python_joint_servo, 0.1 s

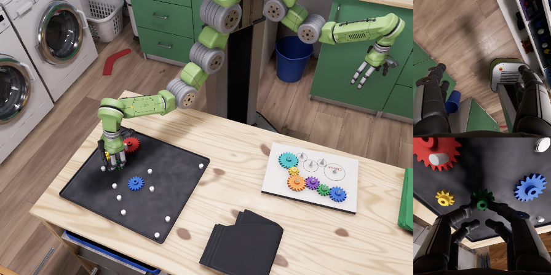R joints 79 26 16 77 132 130 45, 182 -753 60, 4 -26 -97, 99 15 0, 16, tips 18 -15 147, 18 17 147, -18 13 145, -18 -13 145. L joints 26 -35 92 60 71 -161 135, 397 349 97, 0 0 -100, 0 -100 0, 126, tips 18 74 147, 18 -74 147, -18 -74 147, -18 74 147. Torso joints 634. Base. Camera 1037 -808 1148, -55 30 -78, 52 85 -4
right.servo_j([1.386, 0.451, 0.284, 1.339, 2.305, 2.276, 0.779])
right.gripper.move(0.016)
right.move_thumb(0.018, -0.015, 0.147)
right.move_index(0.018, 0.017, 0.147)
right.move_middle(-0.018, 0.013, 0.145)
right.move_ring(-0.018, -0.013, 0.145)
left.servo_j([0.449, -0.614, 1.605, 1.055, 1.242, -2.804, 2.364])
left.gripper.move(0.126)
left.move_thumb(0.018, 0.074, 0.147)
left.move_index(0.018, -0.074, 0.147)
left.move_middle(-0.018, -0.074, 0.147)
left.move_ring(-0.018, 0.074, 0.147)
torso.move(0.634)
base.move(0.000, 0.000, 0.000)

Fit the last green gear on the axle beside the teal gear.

right.servo_j([1.366, 0.409, 0.393, 1.369, 2.181, 2.462, 0.634])
right.gripper.move(0.002)
right.move_thumb(0.018, -0.012, 0.146)
right.move_index(0.018, 0.011, 0.144)
left.servo_j([0.449, -0.613, 1.605, 1.054, 1.242, -2.804, 2.364])
